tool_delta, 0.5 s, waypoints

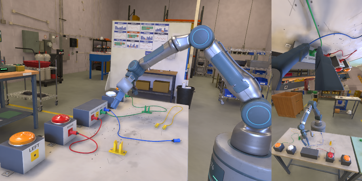R -98 309 957, -44 84 -31, 15 -28 -95, 23. Base. Camera 384, 2 22 98, 100 -7 0

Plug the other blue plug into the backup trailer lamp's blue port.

R543552473467520442500 B500500500
